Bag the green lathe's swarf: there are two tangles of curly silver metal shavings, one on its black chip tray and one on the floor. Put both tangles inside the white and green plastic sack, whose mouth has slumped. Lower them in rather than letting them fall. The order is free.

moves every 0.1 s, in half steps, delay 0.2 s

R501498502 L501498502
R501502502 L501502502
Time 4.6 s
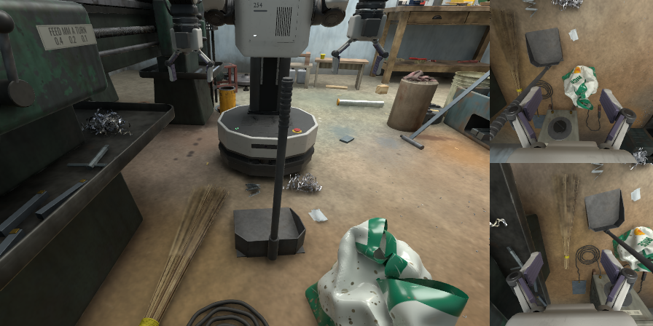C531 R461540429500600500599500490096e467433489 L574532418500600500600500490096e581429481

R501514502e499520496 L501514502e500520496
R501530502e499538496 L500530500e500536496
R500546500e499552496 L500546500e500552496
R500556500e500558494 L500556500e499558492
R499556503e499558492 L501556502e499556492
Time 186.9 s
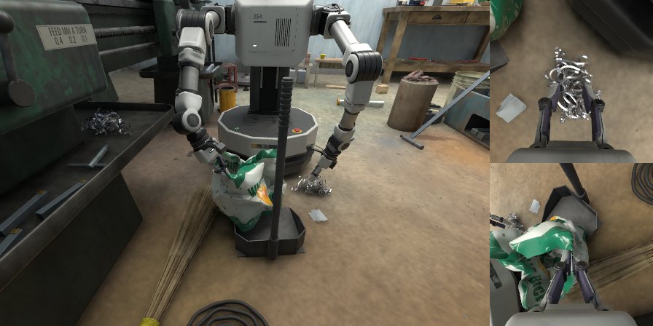C531 R485614415550586497440533427001e462508469 L584662487466593516547502588040e600535463

L524500491500518500500
L525500493498518501500
L523500494498520501500
L523500494500520500500
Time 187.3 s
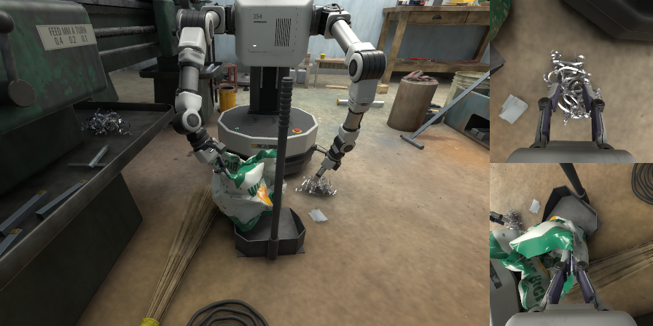C531 R485614415550586497440533427001e462508469 L589662485468593520559502581040e603534463

L523500492499518498500
L521500492499518498500
L518500496500516500500
hold
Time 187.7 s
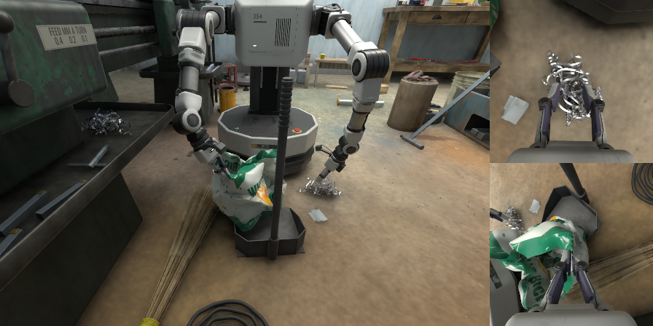C531 R485614415550586497440532427001e462508469 L594662483471593524568502573040e605534463

L504500500
hold
hold
hold
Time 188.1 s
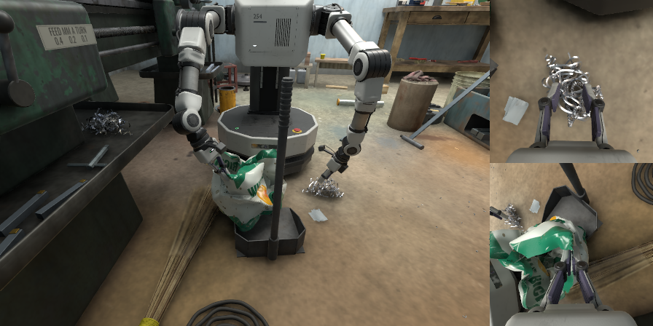C531 R485614415550586497440532427001e462508469 L595662483472593525571502570040e606534463

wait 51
L499478503498500501540
L500458504497498503540
L502446510490492512540
L502452518484486525536
L506462528474478539500
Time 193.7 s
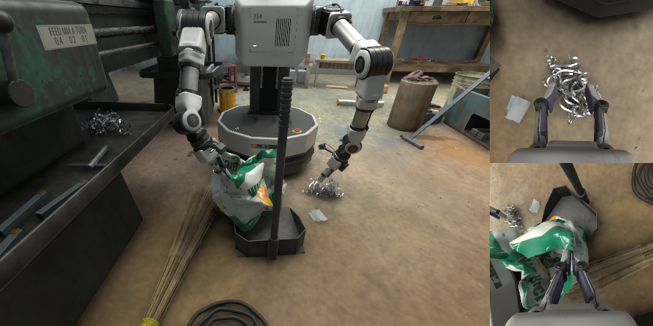C531 R485614415550586497440533427001e462508469 L595658483471593524571504570072e609528461

L509472529467472550500
L512476532463468554500
L514476533461468555500
L514476533464470552500
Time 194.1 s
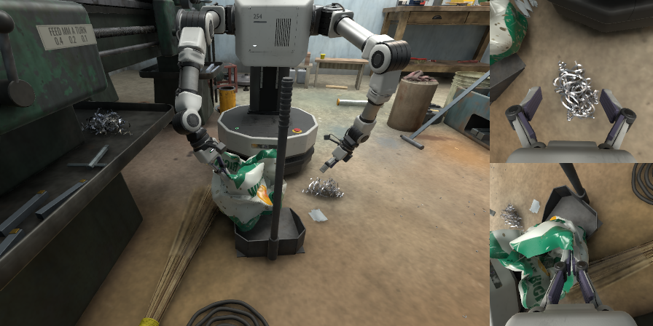C531 R485614415550586497440533427001e462508469 L596651488446584502555534577096e627531468

L514478531469474548500
L509482524476480539500
L505488519483486528500
L502492510489492517500
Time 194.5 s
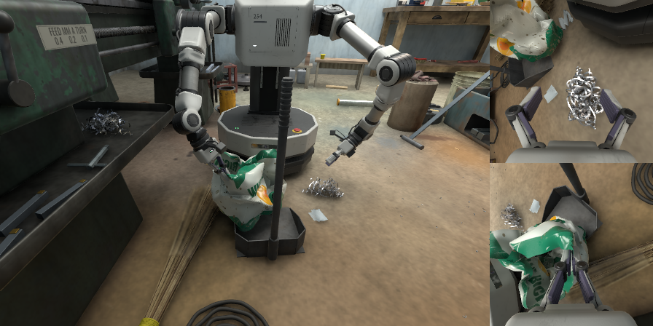C531 R485614415550586497440532427001e462508469 L599646494424558471522565573096e636543478

L500496504
hold
hold
hold
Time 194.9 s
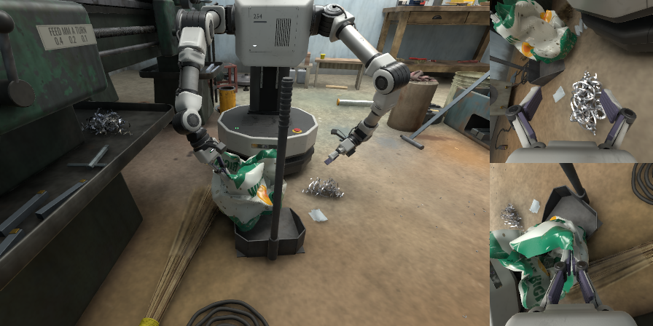C531 R485614415550586497440532427001e462508469 L600646495421550466514570570096e636547480

hold
L498500501
L497500499
hold
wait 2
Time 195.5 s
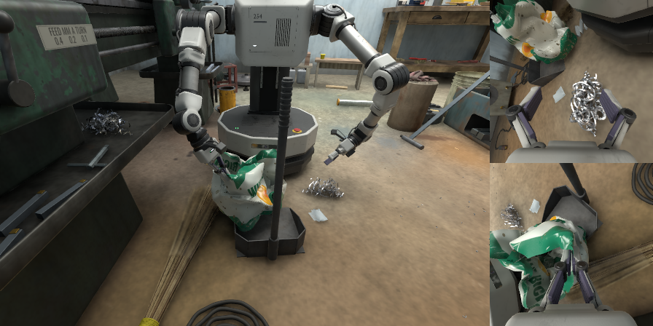C531 R485614415550586497440532427001e462508469 L599646495421550466514570570096e636548480

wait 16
L497514492
L494534485
L490554480502502499500
L490562478501504497500
L493562481
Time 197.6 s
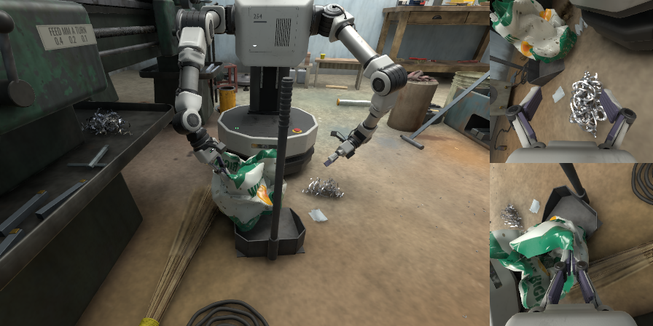C531 R485614415550586497440532427001e462508469 L598652492420550467515570570096e632552481

L497556486
L500548494
L499538496
L499524498
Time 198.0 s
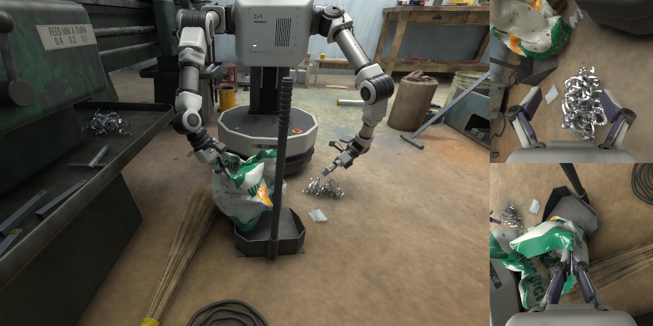C531 R485614415550586497440532427001e462508469 L597662489420551468516569570096e626561485

hold
hold
hold
hold
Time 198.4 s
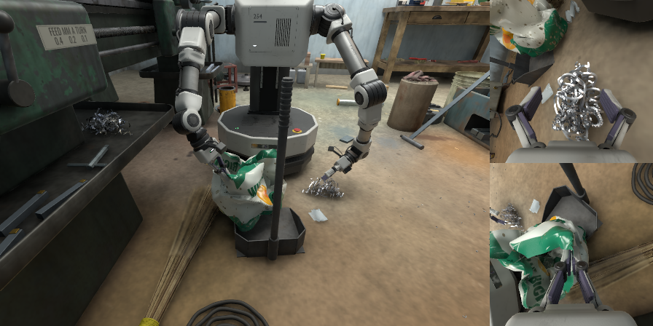C531 R485614415550586497440532427001e462508469 L597666489420551468516569570096e624564487

hold
hold
L502498499
hold
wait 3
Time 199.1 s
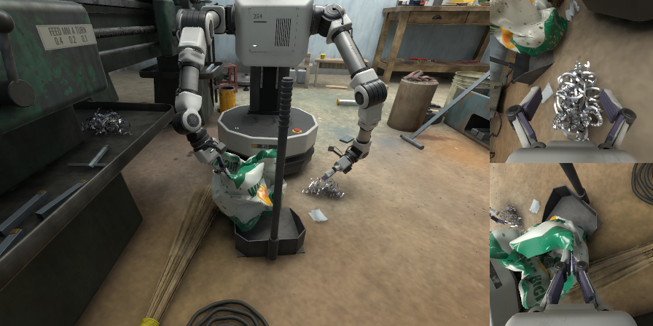C531 R485614415550586497440532427001e462508469 L598666489420551468516569570096e624564487

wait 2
L499502498
L499506496
L496508495501500502500
L496510495
L497510492
L497508492
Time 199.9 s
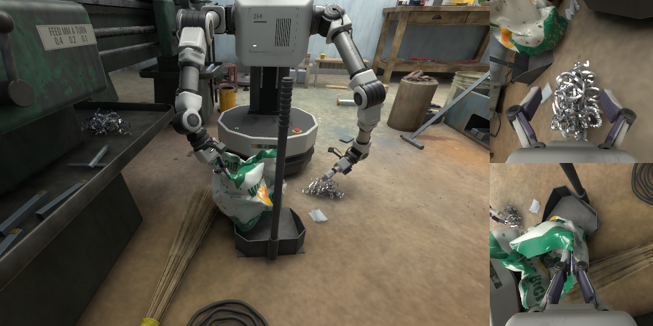C531 R485614415550586497440532427001e462508469 L597668488420551468516569570096e624565488

L499506492
L498504490
L498502488
L497500486
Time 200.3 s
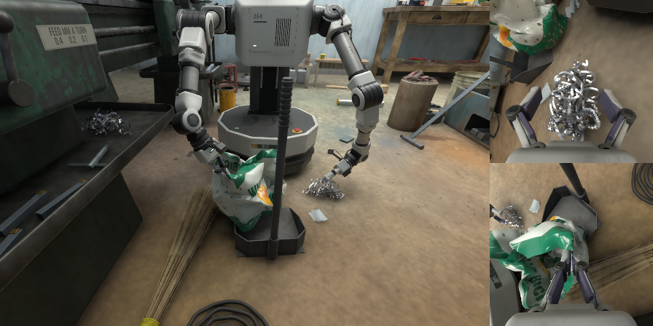C531 R485614415550586497440532427001e462508469 L597669487420551468516569570096e623567489

L497500486
hold
hold
hold
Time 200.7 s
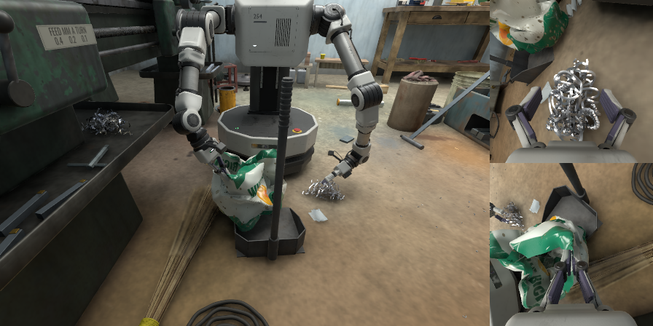C531 R485614415550586497440532427001e462508469 L596670484420551468516569570096e622567489

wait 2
L500498500500500500460
L500498500497500499460
L500498500497500499460
L500498500500500500460
L500500500500500500460
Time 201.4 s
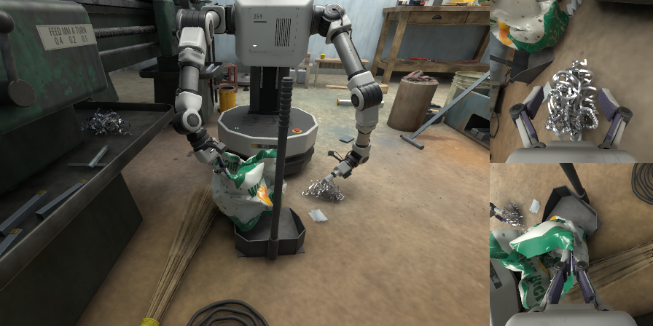C531 R485614415550586497440532427001e462508469 L596670484420551468516570570072e622567489

L498504501502500499460
L498508501503500497490
L499508498503500497490
L499508498503500497467
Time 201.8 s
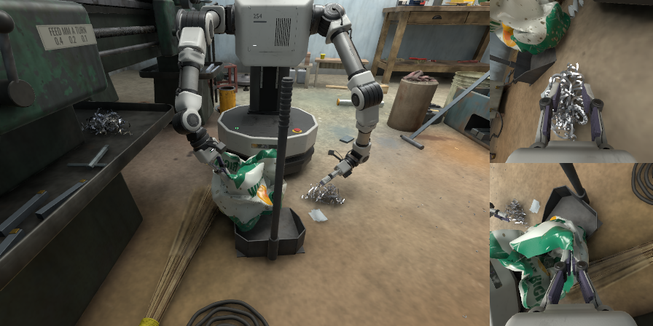C531 R485614415550586497440532427001e462508469 L596668485420549467515571569033e622566489

hold
L499510496503498497500
L500500500500500500500
hold
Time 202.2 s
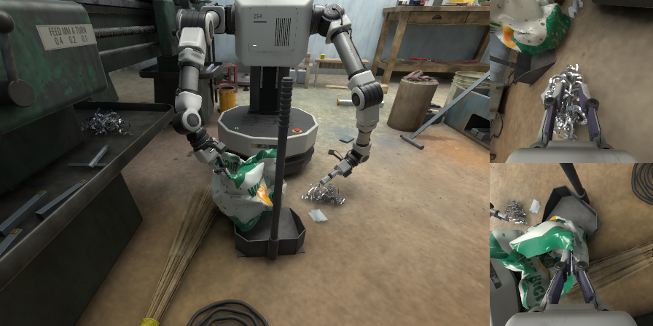C531 R485614415550586497440532427001e462508469 L596668485419549467515571569023e623566489

hold
hold
hold
hold
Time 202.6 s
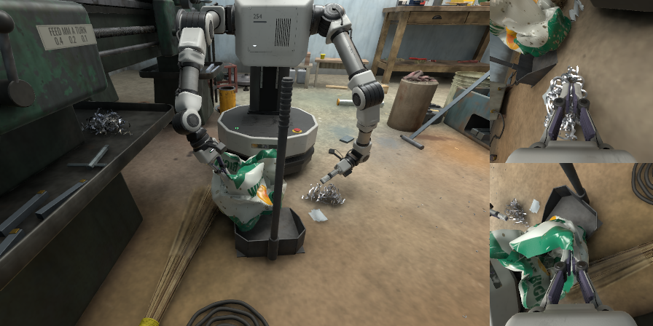C531 R485614415550586497440532427001e462508469 L596667485419548467515572568000e623566488

hold
hold
hold
hold
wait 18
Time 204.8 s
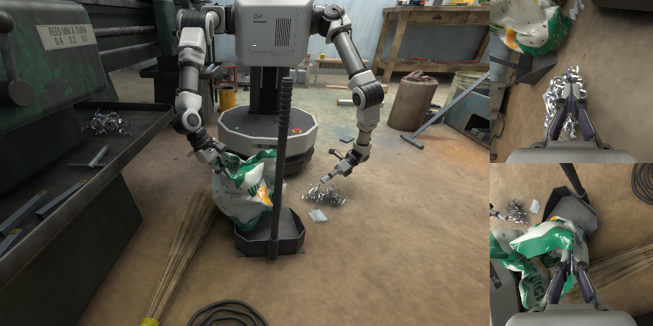C531 R485614415550586497440532427001e462508469 L596667485419548467515572568000e623566488

L499498503503498497540
L498492501504498494540
L493494488504496494540
L490502472503496497540
L488514468503496497540
L493522469503498497540
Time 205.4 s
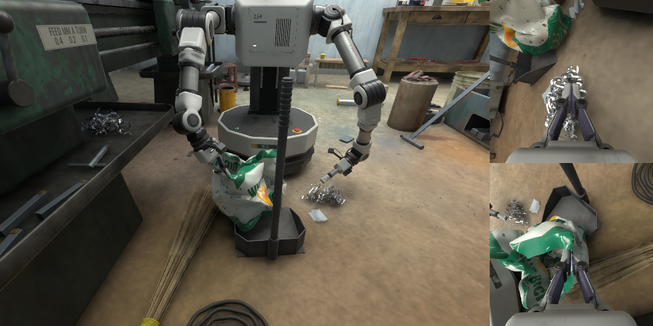C531 R485614415550586497440532427001e462508469 L595666483421551467515570570007e622563486

L493528470501498497540
L495524476500500500540
L495516487500500500534
hold
